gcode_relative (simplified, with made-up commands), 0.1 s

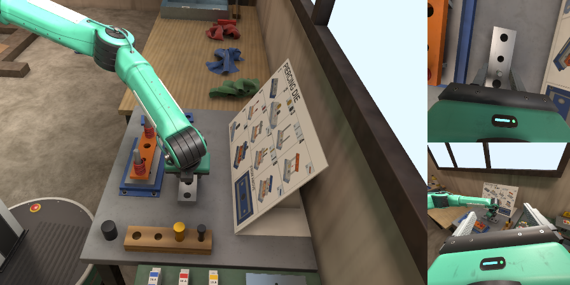R 453 -312 411, 77 62 -15, 63 -77 11, 110. L 691 22 29, -4 41 -91, 99 10 0, 48. Camera 785 -515 671, -4 72 -69, 99 11 5

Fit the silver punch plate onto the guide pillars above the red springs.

T1 G91 G1 X-0.8 Y0.1 Z0.3
T2 G91 G1 X0.1 Y-0.1 Z17.6 A-0.1 B0.0 C-7.2 S37.7
